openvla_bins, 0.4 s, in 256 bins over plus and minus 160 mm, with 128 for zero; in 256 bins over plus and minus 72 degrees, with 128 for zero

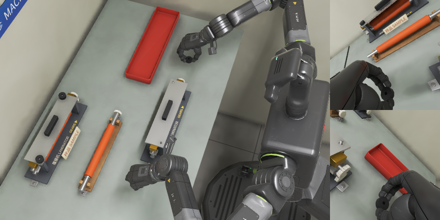R 97 -207 1741, -1 53 85, -99 -14 7, 20, tips 15 29 124, 24 64 125, 6 64 125, -10 43 56, -22 42 51. L -78 242 1465, 0 52 86, 99 14 -8, 20, tips 15 -29 124, 24 -63 124, 6 -65 125, -10 -43 56, -22 -41 51. Base. Camera 1456, 1 -52 -85

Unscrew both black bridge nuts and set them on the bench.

135 137 172 128 136 140 14 128 127 128 128 129 128 128 129 128 128 128 128 128 128 128 120 163 157 128 135 140 13 129 120 125 127 131 127 128 131 127 128 128 128 128 128 128 128 128 128
